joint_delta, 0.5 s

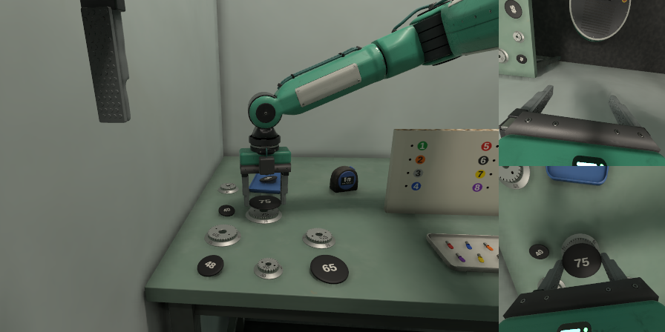R joints 16 86 -39 97 83 -68 -93, 439 -612 43, 0 0 -100, -97 -23 0, 74. L joints 97 8 -82 96 98 -98 89, 494 -84 323, 0 0 -100, 0 100 0, 110. Torso joints 667. Camera 361 68 352, 16 -94 -31, -99 -16 -2

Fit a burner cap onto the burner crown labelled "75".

R502485500483491499492492
